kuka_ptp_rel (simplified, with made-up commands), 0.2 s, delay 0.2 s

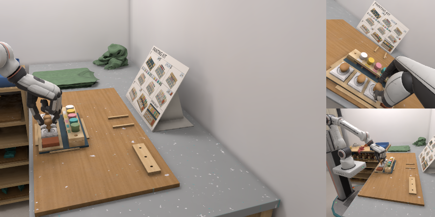R joints -7 -19 140 4 26 -21, 477 86 890, 0 0 -100, 97 22 0, 12, tips 21 42 177, 22 89 179, 9 63 92, -14 60 82, -31 59 74. Torso joints 391. Base. Camera 733 -1030 1416, 14 91 -40, 99 -14 4

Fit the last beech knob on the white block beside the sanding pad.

PTP_REL {A1 -0.01, A2 0.49, A3 0.49, A4 0.76, A5 -1.12, A6 -0.21}
GRIP(0.0)
